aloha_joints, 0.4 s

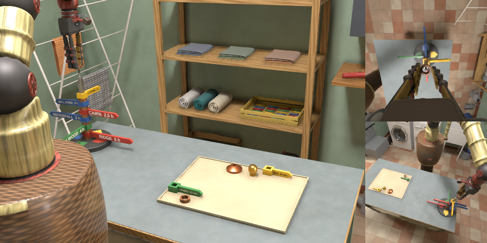R joints -13 47 14 50 0 70 -62, 800 174 1175, 0 0 -100, 97 -26 0, 32. Torso joints 402. Base. Camera -784 -541 1619, 90 17 -39, 17 -99 -4
[-0.221, 0.813, 0.243, 0.864, -0.001, 1.215, -1.089, 0.24, 0.402, 0.000, 0.000, 0.000]

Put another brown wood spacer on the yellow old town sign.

[-0.215, 0.817, 0.270, 0.886, -0.002, 1.163, -1.095, 0.23, 0.402, 0.000, 0.000, 0.000]
